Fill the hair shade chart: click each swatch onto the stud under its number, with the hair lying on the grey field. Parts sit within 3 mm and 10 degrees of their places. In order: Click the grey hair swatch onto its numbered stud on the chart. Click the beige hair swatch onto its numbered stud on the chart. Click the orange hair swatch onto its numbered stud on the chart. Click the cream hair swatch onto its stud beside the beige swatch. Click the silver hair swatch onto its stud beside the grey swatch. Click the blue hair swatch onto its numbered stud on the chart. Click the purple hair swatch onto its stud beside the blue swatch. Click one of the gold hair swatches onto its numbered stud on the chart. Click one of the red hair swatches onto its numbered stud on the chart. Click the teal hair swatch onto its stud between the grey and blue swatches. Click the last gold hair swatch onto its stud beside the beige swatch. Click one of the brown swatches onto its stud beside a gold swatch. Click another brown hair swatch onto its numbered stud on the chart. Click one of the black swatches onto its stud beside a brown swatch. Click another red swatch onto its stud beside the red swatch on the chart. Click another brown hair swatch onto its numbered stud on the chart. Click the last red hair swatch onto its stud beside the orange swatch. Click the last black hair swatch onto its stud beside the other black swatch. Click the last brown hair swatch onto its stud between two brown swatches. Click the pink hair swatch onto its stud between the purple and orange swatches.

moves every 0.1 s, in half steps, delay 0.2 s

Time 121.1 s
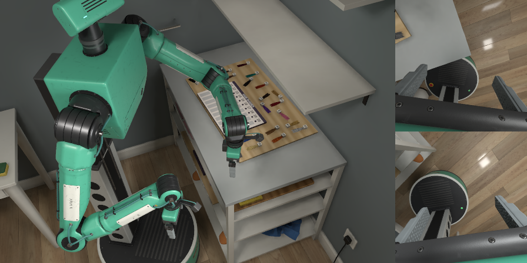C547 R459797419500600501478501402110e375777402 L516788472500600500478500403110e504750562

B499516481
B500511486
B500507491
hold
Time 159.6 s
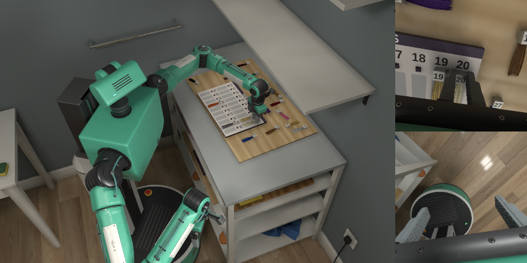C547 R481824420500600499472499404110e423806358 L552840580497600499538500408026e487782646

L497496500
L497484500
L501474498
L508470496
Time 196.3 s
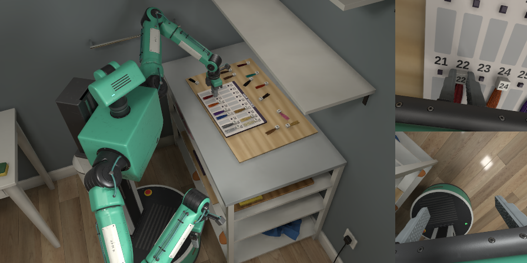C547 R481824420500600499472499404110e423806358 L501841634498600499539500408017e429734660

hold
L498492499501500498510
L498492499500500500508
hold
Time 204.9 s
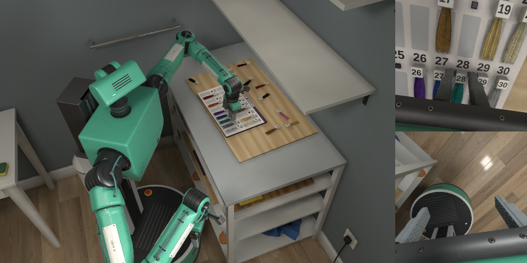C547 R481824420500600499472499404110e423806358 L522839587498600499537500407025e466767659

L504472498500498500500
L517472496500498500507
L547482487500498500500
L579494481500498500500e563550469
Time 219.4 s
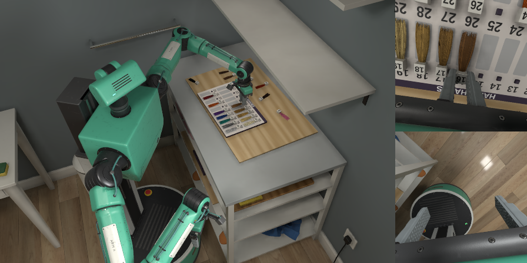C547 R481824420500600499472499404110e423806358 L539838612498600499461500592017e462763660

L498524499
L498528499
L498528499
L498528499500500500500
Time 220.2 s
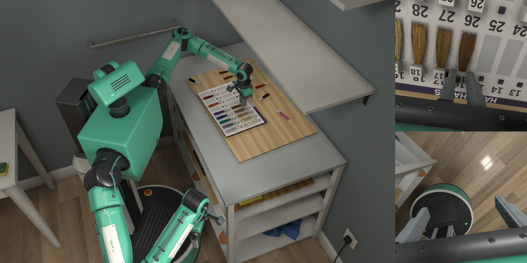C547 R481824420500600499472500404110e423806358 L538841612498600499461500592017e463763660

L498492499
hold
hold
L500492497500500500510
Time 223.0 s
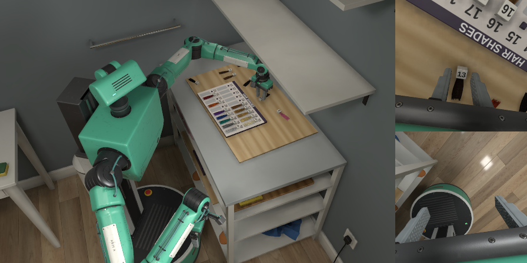C547 R481824420500600499472499404110e423806358 L564842623500600500433500574032e477774654

hold
hold
L497498500
hold
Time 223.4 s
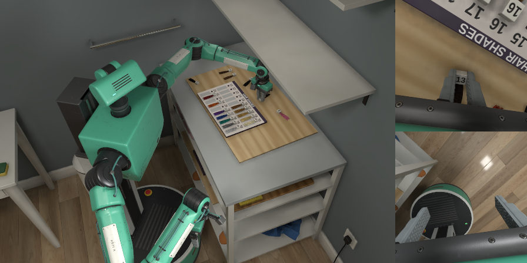C547 R481824420500600499472499404110e423806358 L564844623500600500433500574017e477774654

L497494500
L498490499
L498476499
L497462500
L494454500500496500500
L492454501500488500500
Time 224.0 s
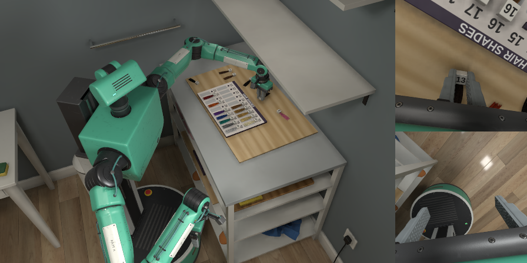C547 R481824420500600499472499404110e423806358 L564840623500600500433500574017e476773654

L483468504500466500500
L474482509500444500500
L464492514500424500500
L459496515502410501500
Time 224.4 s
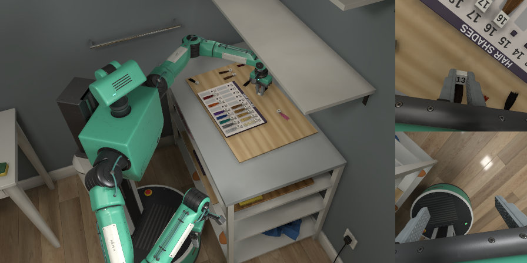C547 R481824420500600499472499404110e423806358 L561833624500600500417500555017e473770656

L456498515502402501500
L455496517500400500500
L453498518500402500500
L455498517500400500500
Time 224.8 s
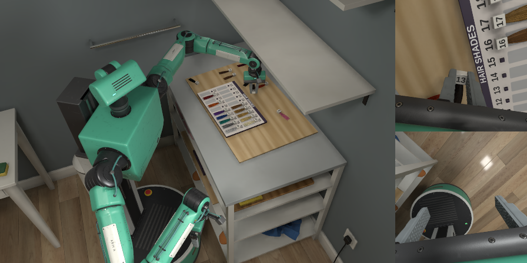C547 R481824420500600499472499404110e423806358 L552833627500600501401500489017e465765659

L455498517500400500500
L455496517500400500500e464480512
L453498515499400502500
L456498515499400502500
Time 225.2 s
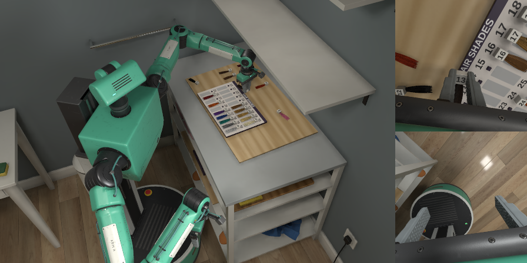C547 R481824420500600499472499404110e423806358 L542833631499600501435500424017e457759662

L455500517500400503500
L456500515500404500500
L463504513500418500500
L470510511499432502500
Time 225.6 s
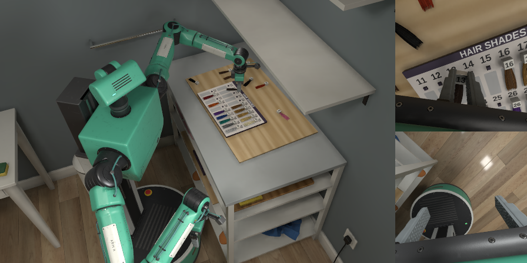C547 R481824420500600499472499404110e423806358 L533833635498600500502500400017e449753663

L479510506499456502500
L489508504500478500500
hold
hold
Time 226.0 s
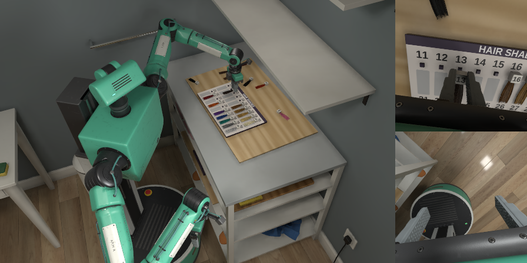C547 R481824420500600499472499404110e423806358 L529836636497600499537500407017e445751663

L498498499
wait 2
L498504499
L498512499
L500514500
L500514500
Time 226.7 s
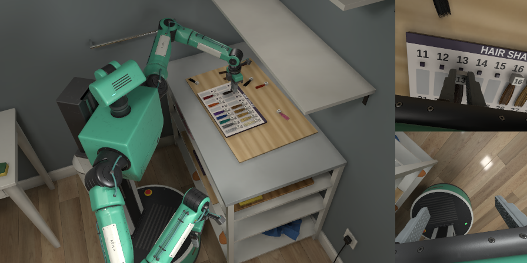C547 R481824420500600499472499404110e423806358 L529837636497600499538500407017e446751663

L498516499
L497518497
L498522499
L498526499
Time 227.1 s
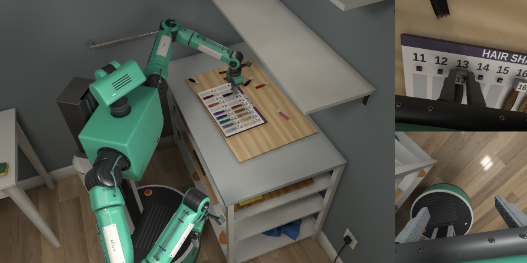C547 R481824420500600499472499404110e423806358 L529841637497600499538500407017e447752663

L498528499
hold
L498518499
L498506499
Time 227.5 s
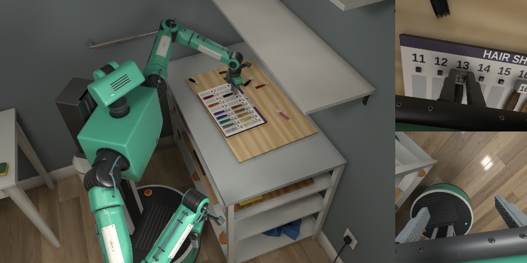C547 R481824420500600500472500404110e423806358 L529841637498600499538500407017e448752663

L498498499
L498494499
L498492499
hold
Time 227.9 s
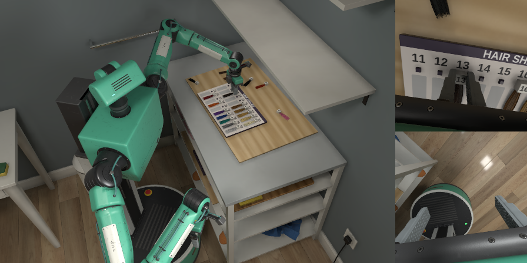C547 R481824420500600499472499404110e423806358 L529841637497600499538500407017e447752663

hold
L498492499500500500510
L498492499500500500508
hold
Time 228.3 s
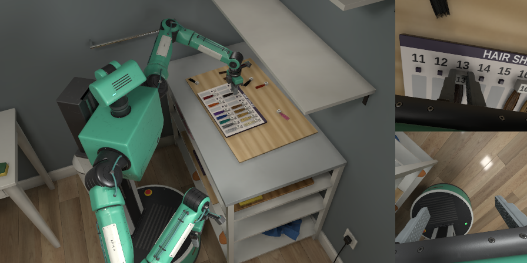C547 R481823420500600499472499404110e423806358 L529840637497600499538500407027e447751663

hold
L497492497
L497480497
L503472505500496497500
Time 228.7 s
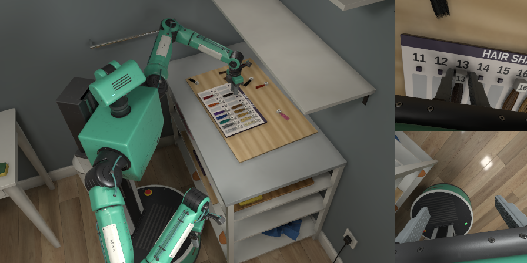C547 R481824420500600499472499404110e423806358 L529840637497600499538500407025e447751663

L514468517500492497500
L530474536500484500507
L547488553500476500500
L560498566501470498500
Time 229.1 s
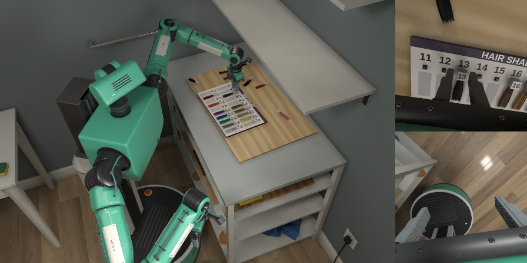C547 R481824420500600499472499404110e423806358 L532834641498600499544500410025e447751663

L569500574503466497500
L569502576503464497500
L566506571503466497500
L553508558501474498500
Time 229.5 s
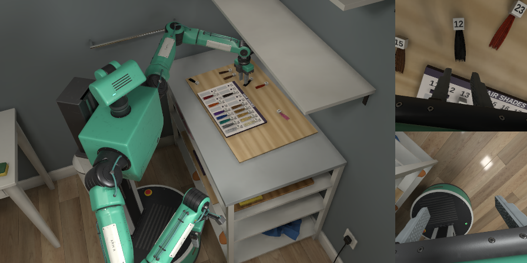C547 R481824420500600499472499404110e423806358 L547834656499600499564500423032e456758662

L538506542501480498500
L521504525503488497500
hold
hold
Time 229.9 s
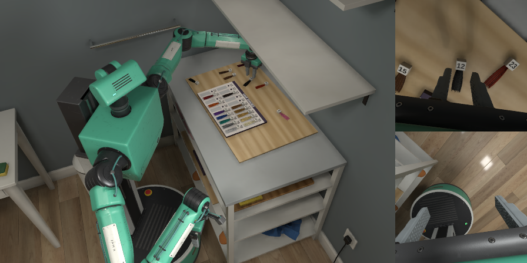C547 R481824420500600499472499404110e423806358 L556836666500600499575499434032e464764660

hold
hold
L499506502
L499516504500500503500
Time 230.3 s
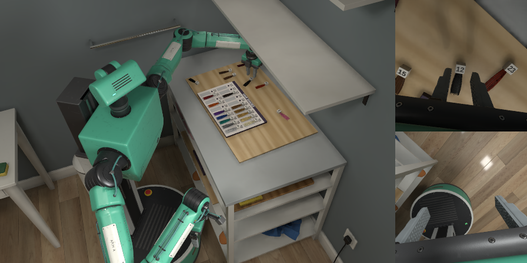C547 R481824420500600499472499404110e423806358 L556836666501600500575499434032e463764660

L497526503
L499530502
L498522499
L498512499
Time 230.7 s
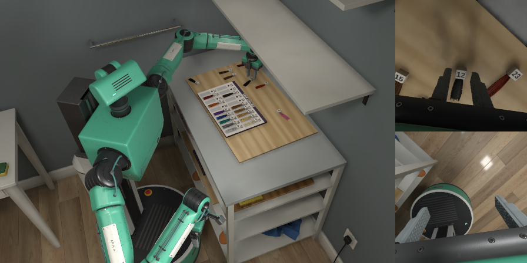C547 R481824420500600499472499404110e423806358 L556842667499600500575500434032e465766659

hold
hold
L497498500500502500468
hold
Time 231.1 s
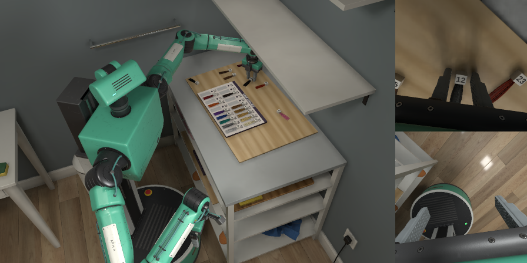C547 R481824420500600499472499404110e423806358 L556844667499600500575500434032e466766659

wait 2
L497496497
L497494497
L498490499
L498476499
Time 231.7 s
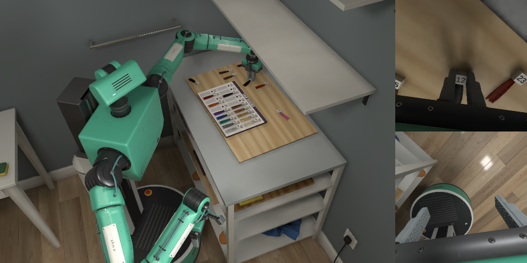C547 R481824420500600499472499404110e423806358 L556844667499600500575501434017e466766659

L496462499
L485454490501504498500
L471456478500512500500
L453468466499520502500
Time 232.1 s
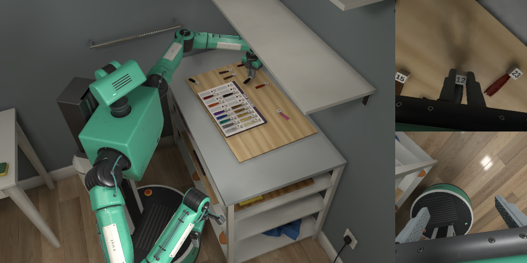C547 R481824420500600499472499404110e423806358 L555838667500600500575500433017e465765660

L435482453499526502500e449468514
L423494446499532502500e440462512
L418498442497534500500e443462509
L420506443499534502500e448464506
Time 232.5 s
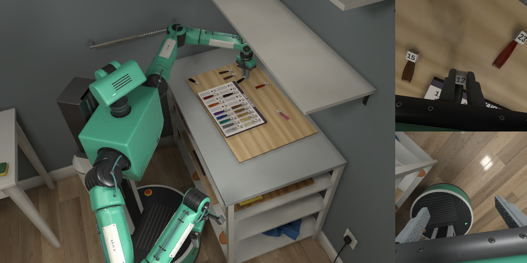C547 R481824420500600499472499404110e423806358 L542833657499600500560501420017e452756663

L428510449499530502500e459470502
L444512461499524502500
L462508473499516502500
L480504486
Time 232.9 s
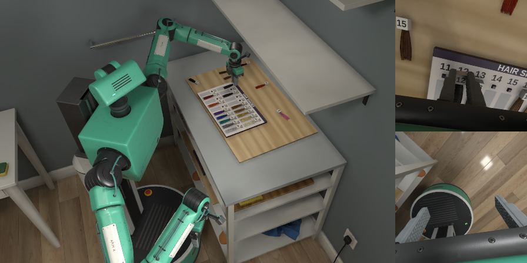C547 R481824420500600499472499404110e423806358 L529835647499600500543500410017e443750663

hold
hold
L498498499
hold
L498504499
